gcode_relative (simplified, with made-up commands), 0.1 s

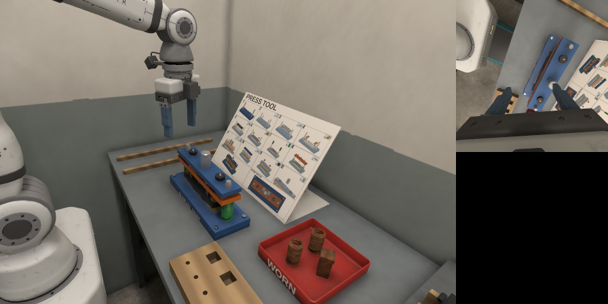R 411 45 259, 1 0 -100, 87 50 1, 80. Base. Camera 187 -529 490, 48 76 -44, 85 -52 4

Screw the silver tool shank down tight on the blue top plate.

G91 G1 X-15.4 Y0.1 Z-2.3 A0.0 B-0.2 C1.9 S80.1
